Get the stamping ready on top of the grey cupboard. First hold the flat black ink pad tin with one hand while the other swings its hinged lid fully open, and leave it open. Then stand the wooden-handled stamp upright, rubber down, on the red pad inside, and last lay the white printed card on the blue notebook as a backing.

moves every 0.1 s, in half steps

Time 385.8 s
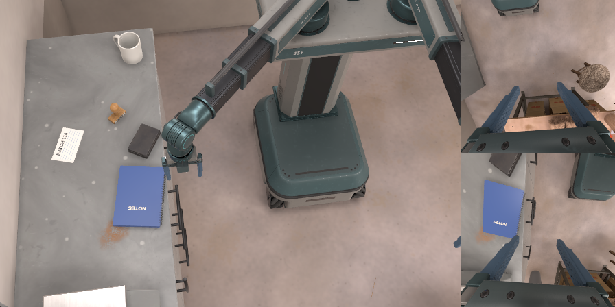C563 R471852412500600500599500514080e486789433 L674852362501600500599499514080e670789388

R500496502 L500496502500500500497
R498496508498510500500 L486496509500506502500
R493496520494526502500 L467496518500516504500
R488496535488546503500 L438496531502530508500
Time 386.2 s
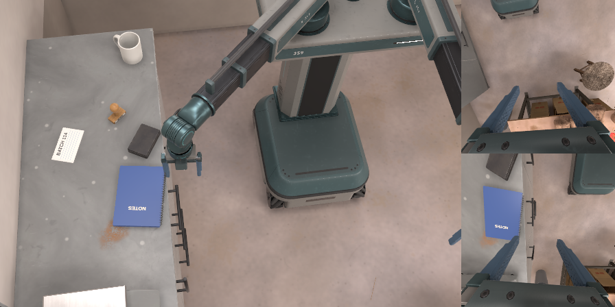C563 R470852414499600497600501501080e486789436 L670852364499600501600501506077e668789389

R482494545484564503500 L414496542503540510492
R479494553482576501500 L396494549503548512500
R479492555480580499500 L391494554501552514500
R479492555480580495500 L387494554499552514500
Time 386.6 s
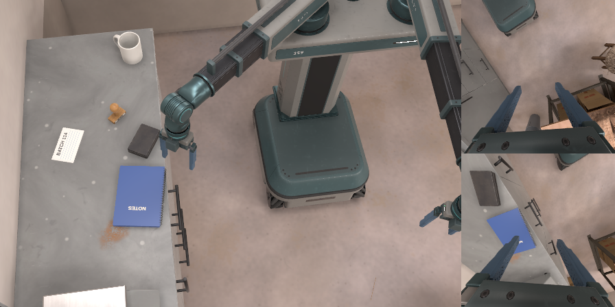C563 R466851423495599487590499456080e486789451 L651851373492600504597509476072e654789397

R477490555478580493500 L387494556499552514496
R477488555478580491500 L387492554499552516500
R477488557477580489500 L389492554497552516500
R477486557475580487500 L389492554495552516500
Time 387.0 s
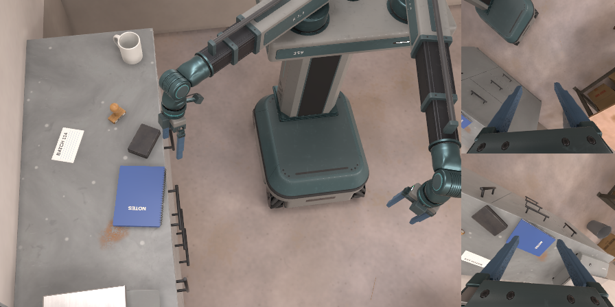C563 R461849434490596475551483415080e486789468 L627851384483598507580518442068e638789405

R479484555473578485500 L389490556495552518495
R479484555473576481500 L389490554495550518500
R479482555473576479500 L389488554493550518500
R477482555471576477500 L387488554491550518500
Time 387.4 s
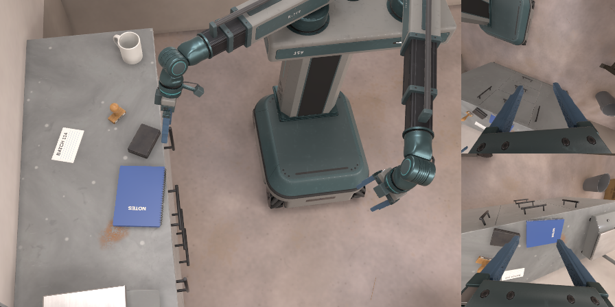C563 R456847446486592463496463407080e486789484 L603849395475596511550523417063e623789413

R479480555471574475500 L389488554489550521495
R477478555469572472500 L389486554489550521500
R479478557468572470500 L389486554487550521500
R479476557468570468500 L389486554487548521500
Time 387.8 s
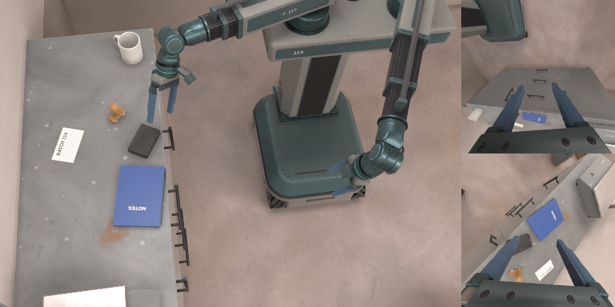C563 R450842459481585451438451439080e486789499 L576847407465593514509518402058e608789422

R479476555468568466500 L389486554485548521496
R477474553466568464500 L389484552485546521500
R479472553466566462500 L389484552483546523500
R479472555466564462500 L391482554483546523500
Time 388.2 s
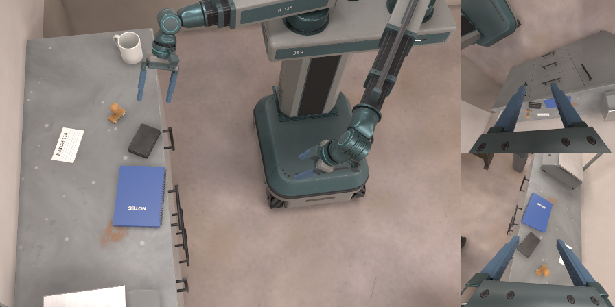C563 R446838468477578442410461482080e485789512 L555845416458589517478508403054e592789429

R479472555466560460500 L391482554481546523495
R480472549468554462500 L390482552481544523500
R484476541470544465500 L390482552479544523500
R490480531479534473500 L390480552479544523500
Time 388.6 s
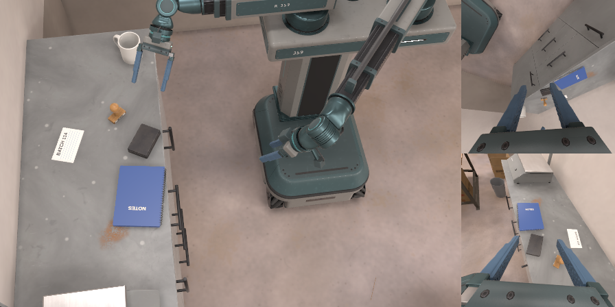C563 R441833480474570433405491529080e483789524 L529841428450584520444487418049e576789436

R493484522485524481500 L390480552477542525496
R497490514491514488500 L390478552477542525500
R498494508496506496500 L391478554475542525500
R500496502 L390478552475540525500
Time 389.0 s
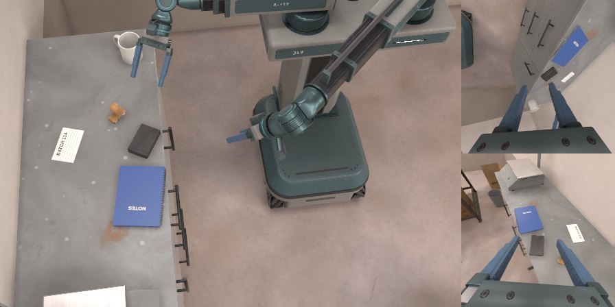C563 R440831482473568432407500537080e483789528 L505838439442578523427463443045e560789443

L390478552473538525495
L390476552473538525500
R502496500500500500500 L390476552471538526500
L390476550471538528500
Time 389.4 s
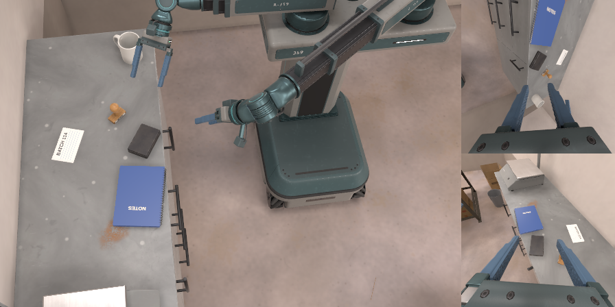C563 R440831482473568432407500537080e483789528 L482834450436572526424441473040e543789450

L392476550471536528496
L394474549471534528500
L396474549471532526500
L408476545473528523500
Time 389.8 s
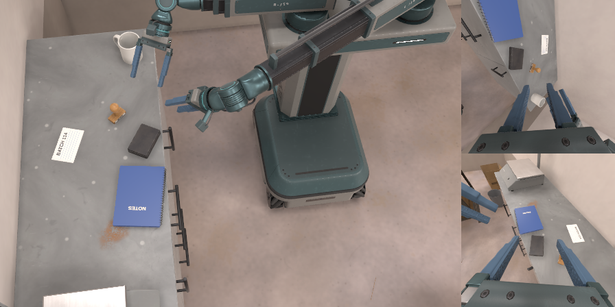C563 R440831482473568432407500537080e483789528 L459830460430565528433426505036e526789457

L422480538477524521500
L443482529483518517500
L459486520487512511500
L479490511492506506500
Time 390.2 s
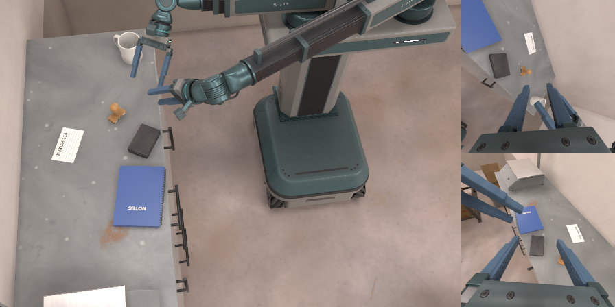C563 R440831482473568432407500537080e483789528 L447828465427561529443421522036e516789461

L492494504
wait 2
R502496502
hold
R504496502
R504496502
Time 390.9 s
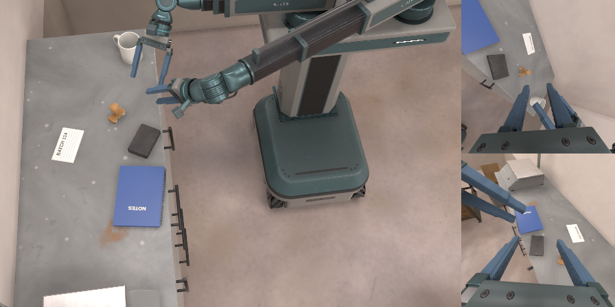C563 R440831482473568432407500537080e483789528 L447827465426561529443421523036e515789462

hold
hold
hold
R502502500e498506500 L502502502e498506498
R502512502e498516500 L502512502e498516498
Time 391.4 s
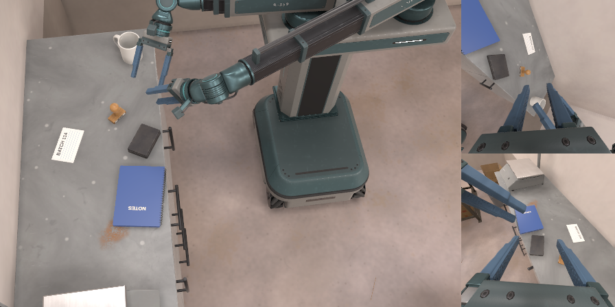C563 R440832482473568432407500537080e483789528 L447828465426561529443421523036e515789462

R502524502e498528500 L502524500e498528498
R502534500e498538500 L502534500e498538498
R502542500e498542498 L502544500e496542498
R502552500e496546496 L502552502e494546500
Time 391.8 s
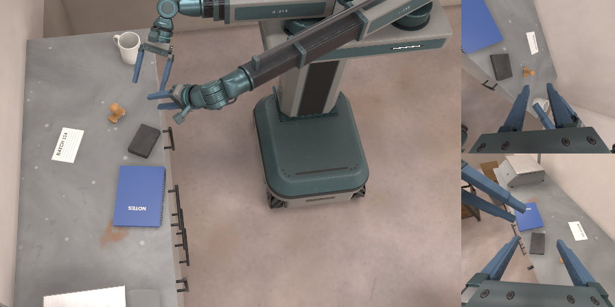C563 R440839482473568432407500537080e483796528 L447835465427561529443421523036e515796462

R502556500e496546494 L502556502e492546500
R502554500e496546496 L502554500e494546500
R502548502e498546500 L502548500e496546498
R502546502e498546500 L502546500e498546498
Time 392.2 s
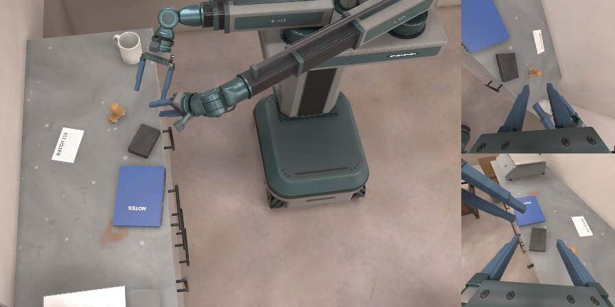C563 R440851482473569433407500537080e483806527 L447847465427562529442422523036e514806462

R502548500e498546498 L502548500e496546498
R502550500e498546498 L502550500e496546498
R502548500e498546498 L502548500e496546500
R502548502e498546500 L502548502e498546500
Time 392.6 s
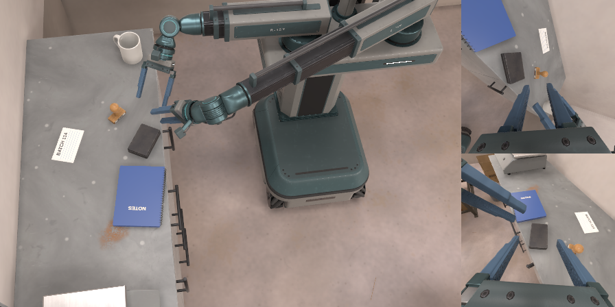C563 R440861482473569433407500537080e483816527 L447857465427562529442422523036e514816462

R502548502e498546500 L502548502e498546500
R502550500e496546498 L502550500e496546500
R502548500e498546498 L502548500e496546498
R502548500e498546498 L502548500e496546498
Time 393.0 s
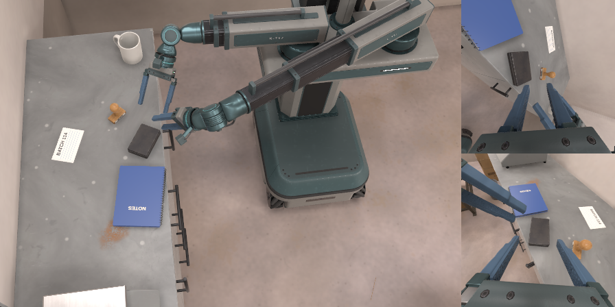C563 R440871482473569433407500537080e483826527 L447867465427563529442422523036e514826462

R502548502e498546500 L502548500e496546498
R502548500e498546500 L502548500e498546498
R500550500e496546498 L502550500e496546500
R500548500e496546498 L502548502e496546500
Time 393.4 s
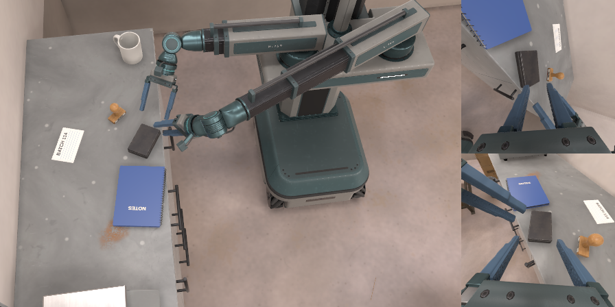C563 R440881482473569433407500537080e483836527 L447877465428563529442422523036e514836462

R502546502e498546500 L500546502e498546500
R502540502e500546504 L500540500e500546498
R502530500e500540504 L502530500e502540496
R502518500e500526502 L502518500e502526498
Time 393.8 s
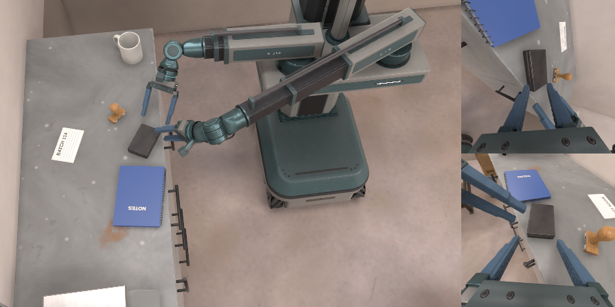C563 R440889482473568432407500537080e483846528 L447885465427561529443421523036e514846462

hold
hold
hold
hold
R496506500506500498500 L501496510500502500500
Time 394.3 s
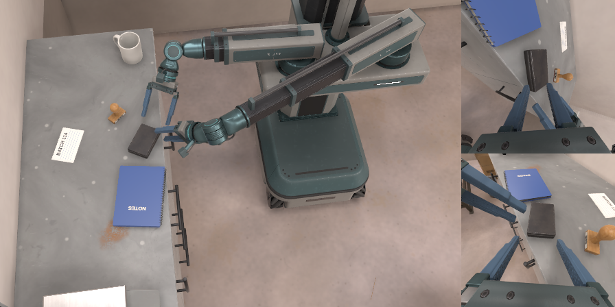C563 R440890482473568432407500537080e483847528 L447885465426561529443421523036e514847462

R492516500512500495500 L497496518
R490518501512500495500
R494514500510500495500
R498506502506500498500
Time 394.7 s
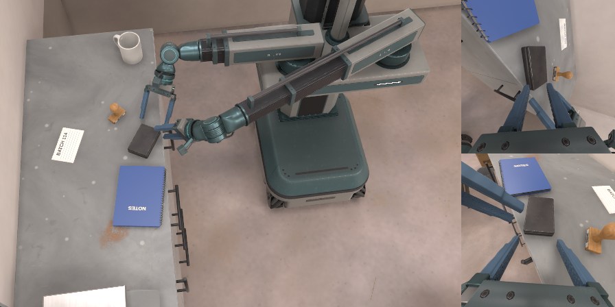C563 R438893482475574437407500537080e480847525 L446885468427561530443421523036e514847463

L502496502
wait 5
L502496500500500502500
hold
hold
hold
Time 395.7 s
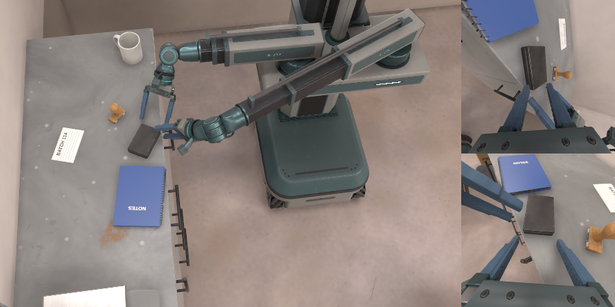C563 R438894482475574438407500537080e479847525 L446885468426561530444421523036e514847463

R497498490 L496502504500500498500
R493500480502500500500 L490508507498502494500
R493506476504502498500 L484512507498502492500
R495508480508502498500 L484512505498500492500
